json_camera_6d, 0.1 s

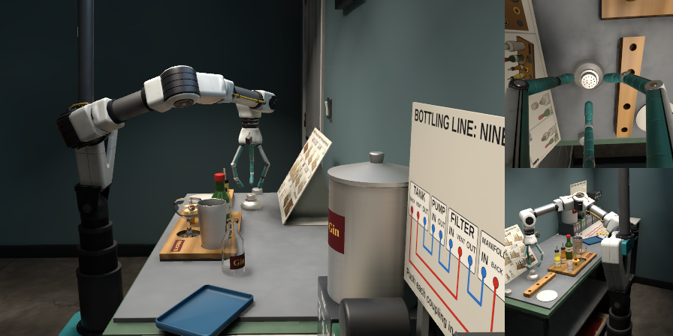R -5 58 1664, 1 98 19, -83 -10 54, 56, tips 0 -35 199, 30 17 199, -29 17 200. Base. Camera 481, -2 -98 -19
{"arm": {"position": [-0.005, 0.058, 1.664], "rotation": [-0.553, 0.167, -0.816, -0.833, -0.096, 0.544], "gripper": 0.056, "thumb": [0.000, -0.035, 0.199], "index": [0.030, 0.017, 0.199], "middle": [-0.029, 0.017, 0.200]}, "base": [0.000, 0.000, 0.000]}

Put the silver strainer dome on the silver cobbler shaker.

{"arm": {"position": [-0.004, 0.067, 1.667], "rotation": [-0.553, 0.167, -0.816, -0.833, -0.093, 0.546], "gripper": 0.056, "thumb": [0.000, -0.035, 0.199], "index": [0.030, 0.017, 0.199], "middle": [-0.030, 0.017, 0.200]}, "base": [0.000, 0.000, 0.000]}
